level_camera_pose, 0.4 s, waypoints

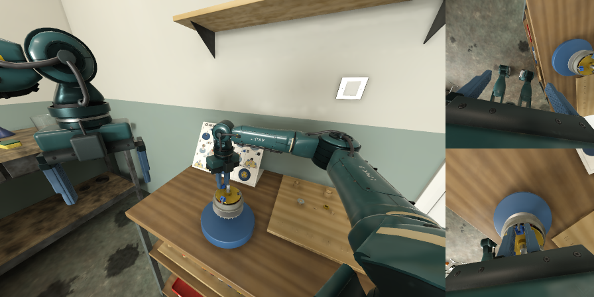R 0 357 451, -1 100 0, 86 1 51, 20. L -214 185 231, 0 100 0, 87 0 50, 110. Base. Head -30 25. Camera 517, 0 42 91, 100 0 0
R500589363499600500586501551020 L447546308500600500587500550110 B500500500 E500500

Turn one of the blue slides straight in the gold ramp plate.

R500583363499600500586501551020
